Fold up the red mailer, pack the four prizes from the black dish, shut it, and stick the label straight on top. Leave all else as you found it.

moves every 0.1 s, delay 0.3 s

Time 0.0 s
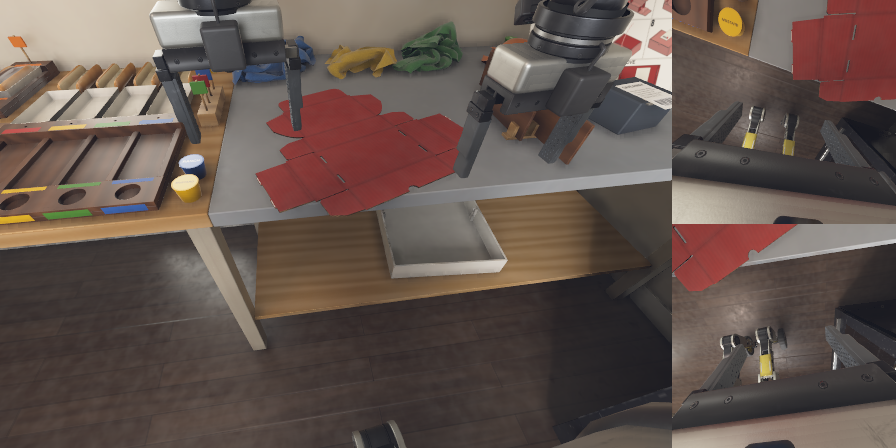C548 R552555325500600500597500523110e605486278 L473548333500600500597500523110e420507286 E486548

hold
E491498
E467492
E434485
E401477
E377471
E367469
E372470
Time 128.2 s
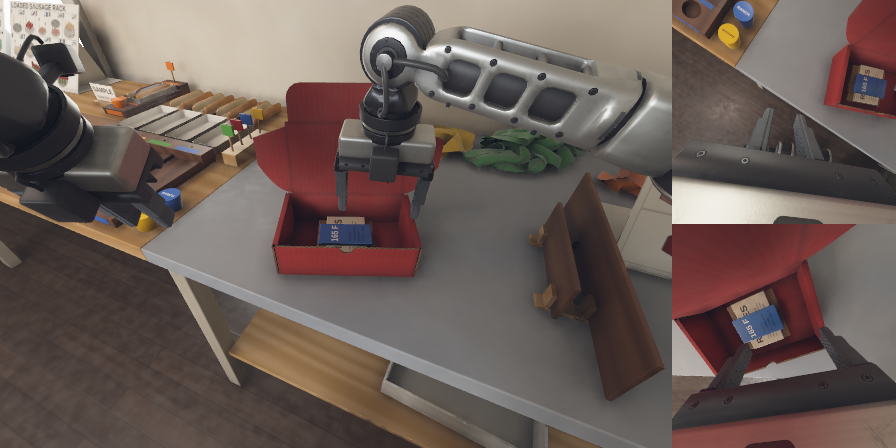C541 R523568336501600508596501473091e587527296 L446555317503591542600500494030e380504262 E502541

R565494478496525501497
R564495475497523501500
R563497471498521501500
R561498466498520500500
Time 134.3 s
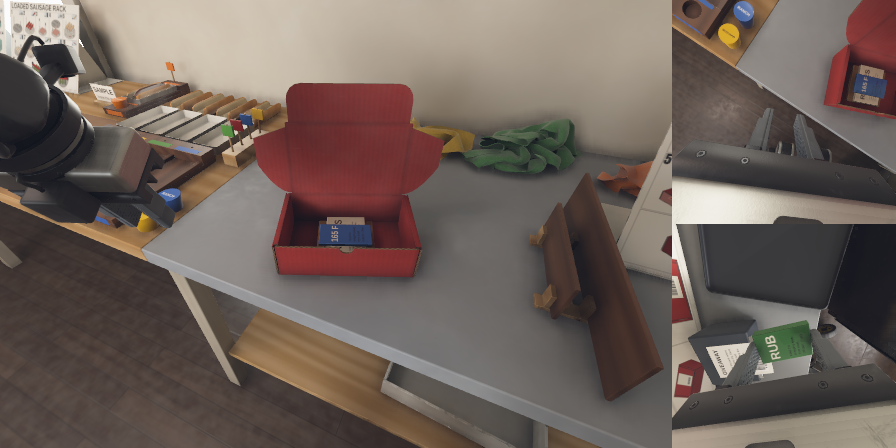C541 R648564263501600500492500400069e622523198 L446555317503591542600500495030e380504262 E502541

R443500540500485501500
R444500540500484501500
R445500540500484501500
R445500539500485500500
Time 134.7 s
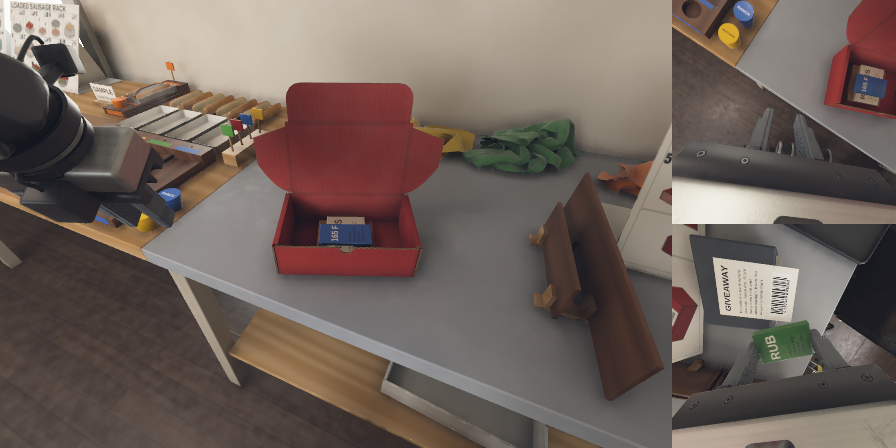C541 R624564280501600500515500401069e628526212 L446555317503591542600500494030e380504262 E502541

R444500539501485500500
R444500539501484500500
R445500539500484501500
R445500538500485501500e477503563
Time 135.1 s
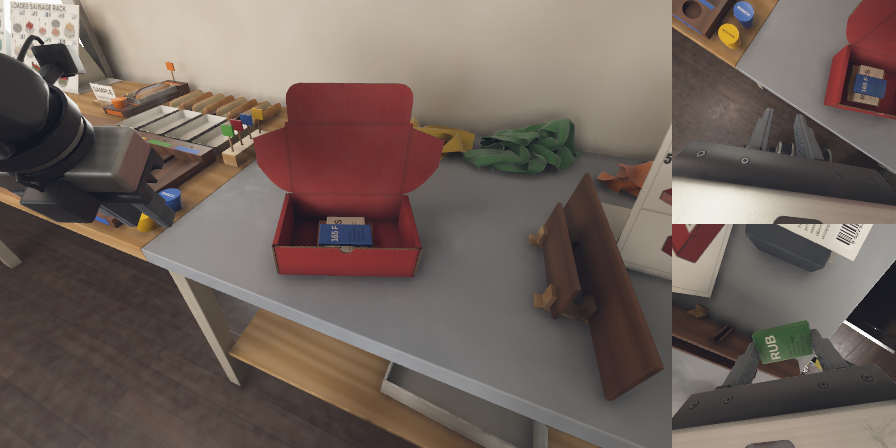C541 R601564297501600500537499407069e629531238 L446555317503591542600500495030e380504262 E502541

R443501537500484500500e474491558
R442501535501482500500e469486552 Le500500500
R441503532501480500500e465484548 Le500500500
R439505528501478500500e460488545
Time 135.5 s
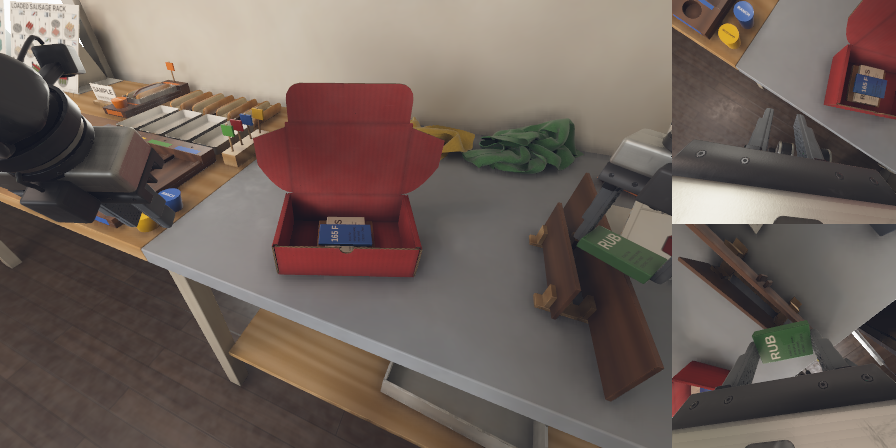C541 R577564313500600499557500418069e620532265 L446555317503591542600500495030e380504262 E502541

R438506526501477500500e456493542
R437507524500476501500
R437507524500476501500
R437508523501476501500
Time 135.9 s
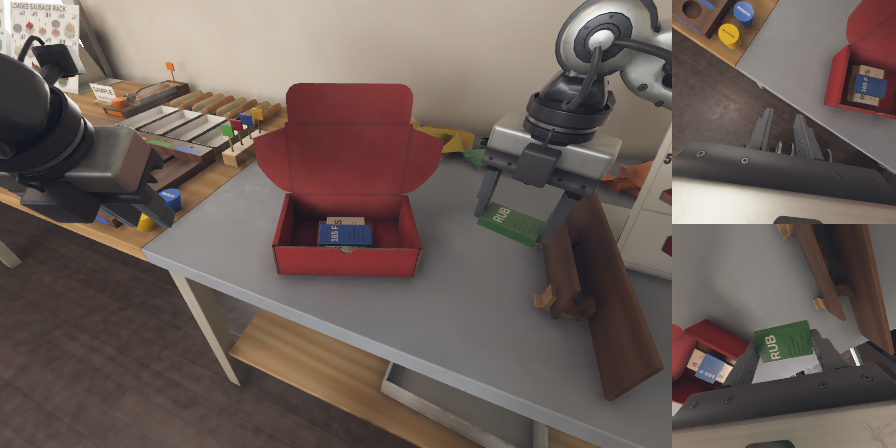C541 R551565327501600500579499439069e603526285 L446555317503591542600500495030e380503262 E502541

R437507523501476501500
R438507523501476501500
R442507522501477500500
R463505514501485500500
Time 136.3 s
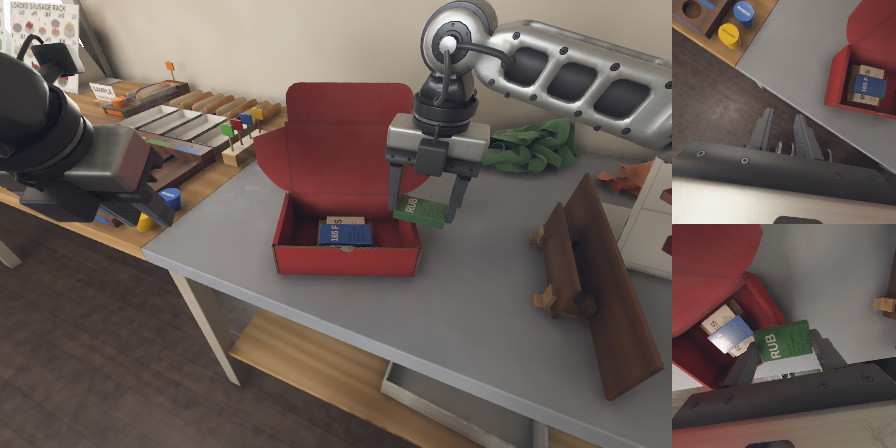C541 R524568337500600500596500470069e579527299 L446555317503591542600500495030e381504262 E502541

R486502506
hold
hold
hold
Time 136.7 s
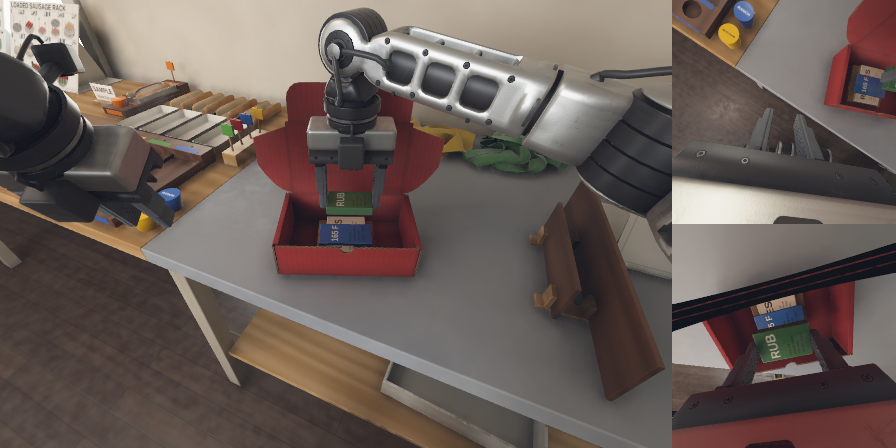C541 R505571344501600500600499496069e562526302 L447555317503591542600500495030e381504262 E502541

hold
R501515501
R501530501
R500533501
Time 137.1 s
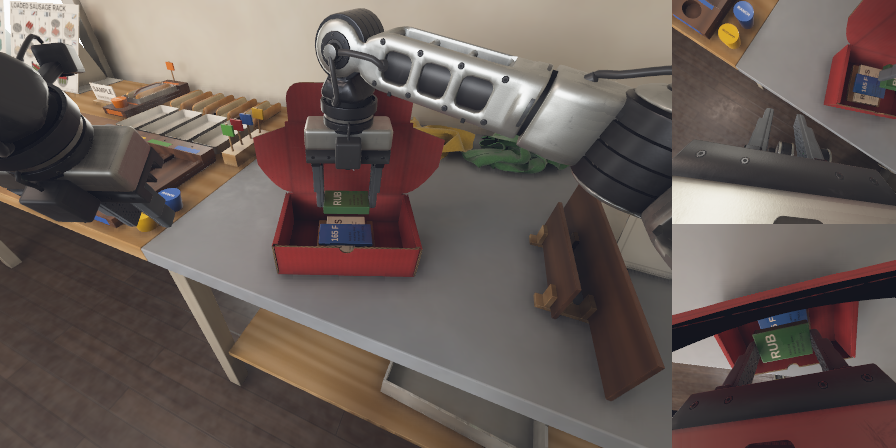C541 R505571345500600500600500496069e562526303 L446555317503591542600500494030e380504262 E502541

R500525501
R500517500
R500513500500500500513
R500507500
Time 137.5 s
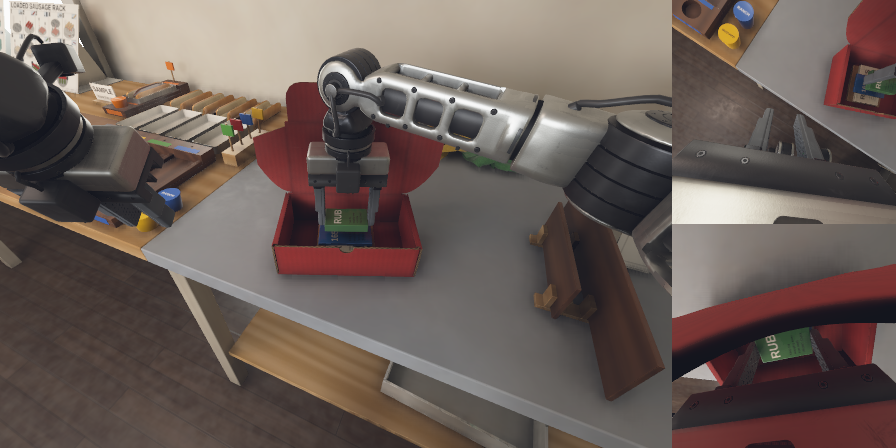C541 R505583345500600500600500496069e563532303 L446555317503591542600500494030e380504262 E502541

hold
hold
hold
hold
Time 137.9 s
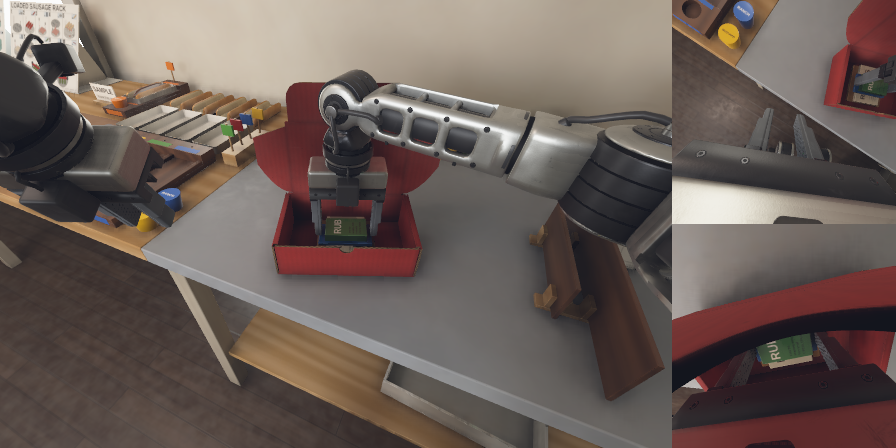C541 R505586345500600500600500496082e563534303 L446555317503591542600500494030e380504262 E502541

R500477500 L500495511493489498500
R503454499500502500487 L500490521486478496500
R519449497500509500500 L500487525484473495500
R537457493499517500481 L500487525484472495500
R551463491500523500500e546481488 L502486525485472495500
R557467490500527500484e548477484 L504486525487472495500
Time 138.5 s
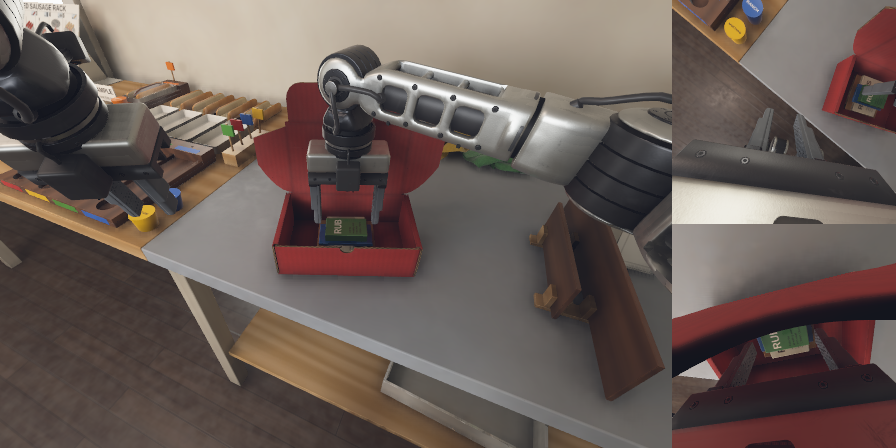C541 R506574345500600501600500494069e566527302 L446553323499595530599497515030e387498269 E502541

R558468490499529500500e548475478 L506485525490471496500
R556468493499531500495e540474477 L507484526492469496500
R548468500499535500500e527475480 L509484526495469497500
R538469507500538500500e514475484 L510484525497469498500
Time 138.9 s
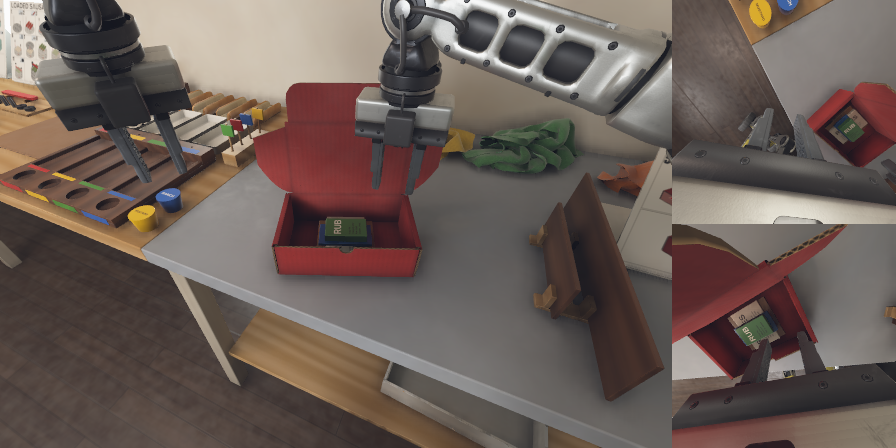C541 R528558341500600501592500460035e585518295 L447547334498600508583497555030e399493280 E502541

R529470512500539500500e503479491 L513487525497469496500
R523473516499538501500e495480495 L515491527497470493500
R512480522498537505500e487483501 L517500529497473487500
R499487529498536509500 L519508530496476481500
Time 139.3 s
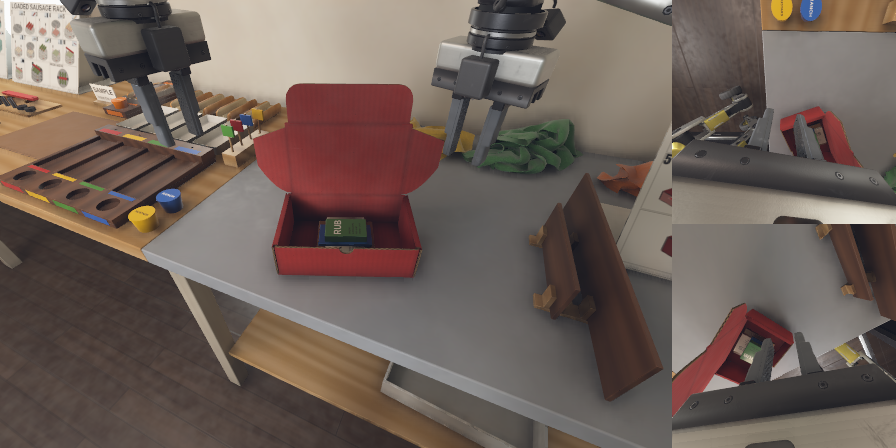C541 R546545341500600501559500419030e592507289 L452540345501600500550500587030e411490287 E502541

R482501534497528515500 L519516530495481476500
R471512535497519519500 L518520527496487475500
R478512523499510513500 L510514517498493483500
R491504508500503505500
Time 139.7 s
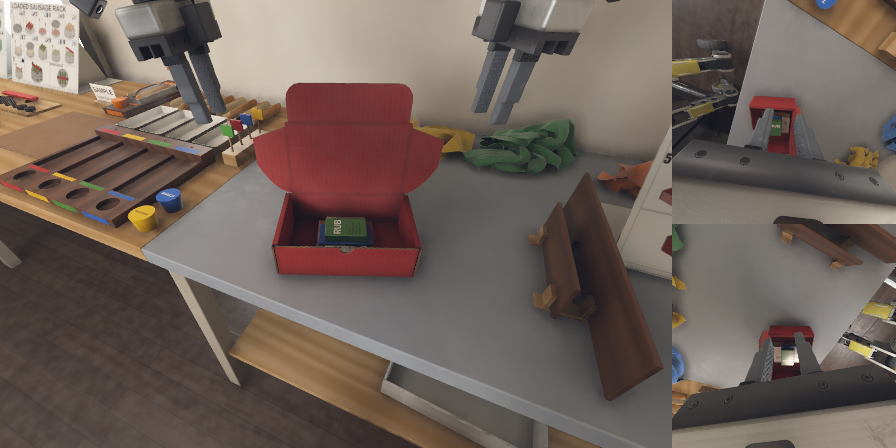C541 R550537352490599499509500400030e585504292 L460541357523597497513500599030e417498295 E502541

R499499500501500501500
hold
hold
hold
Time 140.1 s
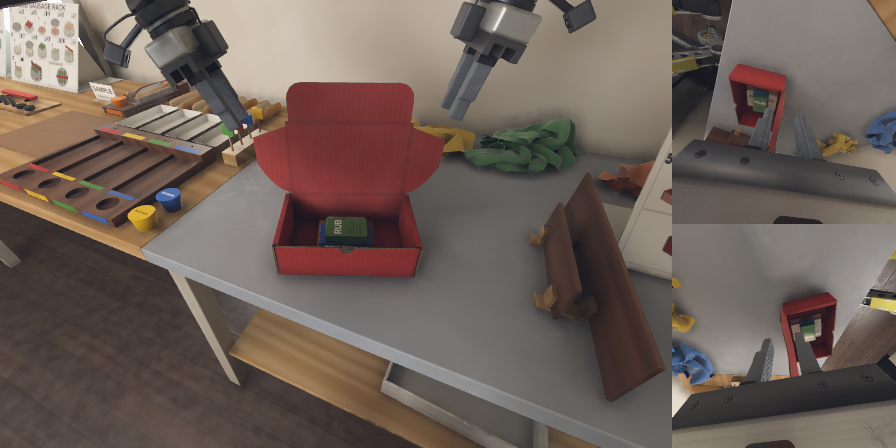C541 R543540359474597499496498400030e580508295 L463545363542591497504502600030e416503297 E502541

L500500500
hold
R498507500 L503507499
R494519499 L509518498
R492529499 L512527498
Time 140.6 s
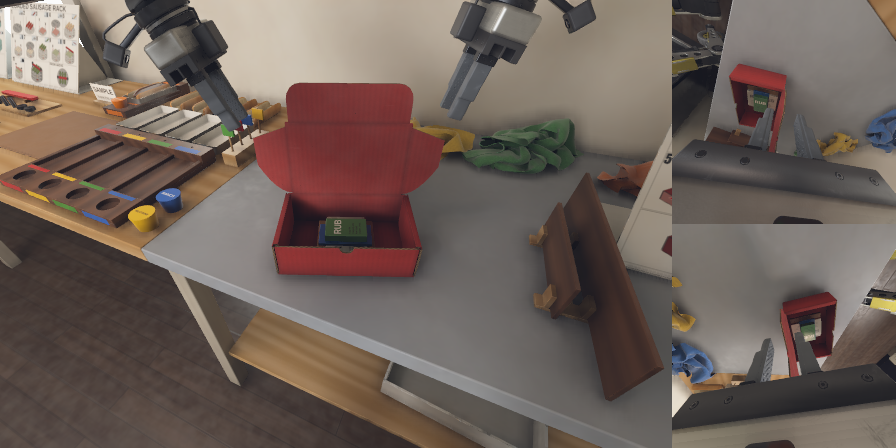C541 R543541359474597500496499400030e581508295 L463545363542591497504502600030e416503297 E502541

R492532499 L513530498
R494524499500500500494 L510523498500499500494
R497512499 L505511499
R499503499500500500494 L501502500500500500494
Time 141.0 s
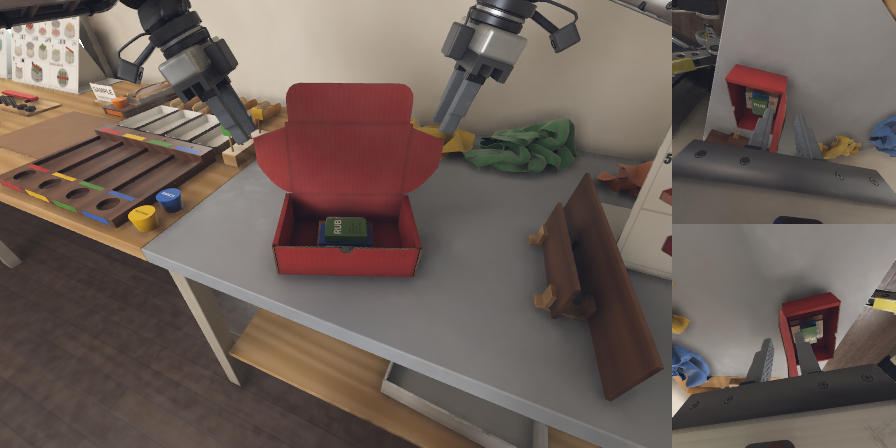C541 R540549359474597500496499400030e583512295 L467553362542591497504502600030e415506298 E502541

hold
R500500500500500501494 L500499500500500500494
hold
R500499500500500500496 L500500500500500500496
